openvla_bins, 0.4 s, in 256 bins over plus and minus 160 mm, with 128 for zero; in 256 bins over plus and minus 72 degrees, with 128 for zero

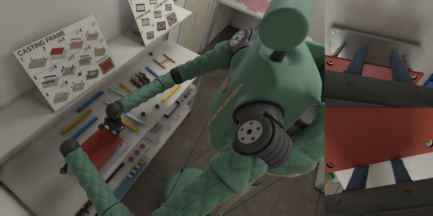R -288 153 1314, -15 66 73, -82 -50 28, 39. L -437 308 1164, -9 59 80, -82 -50 28, 41. Base. Camera 2027, 12 -62 -78

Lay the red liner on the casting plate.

127 136 137 128 128 128 91 127 136 138 128 128 128 94 128 128 128
